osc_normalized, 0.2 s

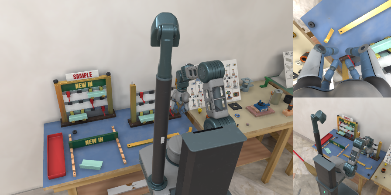R 440 -152 181, 9 -4 -100, 94 34 8, 34, tips 0 -28 157, 27 0 156, 0 26 156, -26 0 156. Base. Camera -700 415 1096, 80 -24 -55, -28 -96 2

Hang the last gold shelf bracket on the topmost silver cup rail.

[-0.143, -0.087, -0.259, 0.002, 0.006, -0.335, 0.49, 0.000, -0.019, 0.002, 0.025, 0.000, 0.009, 0.000, 0.021, 0.008, -0.021, 0.000, 0.008, 0.000, 0.000, 0.000]
